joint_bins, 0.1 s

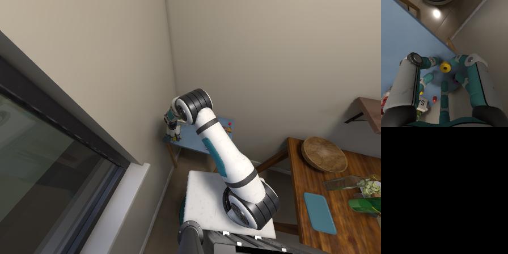R joints -41 60 88 0 32 -26, 495 373 46, 0 0 -100, 40 92 0, 51, tips 0 -34 147, 31 -10 146, 19 27 146, -20 27 147, -32 -10 146. Torso joints 862. Base. Camera 13 198 945, 55 6 -83, 10 -99 0

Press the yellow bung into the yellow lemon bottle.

128 128 128 128 128 128 83 128 128 128 128 128 128 128 128 128 128 128 128 128 128 128 128 128 128 128
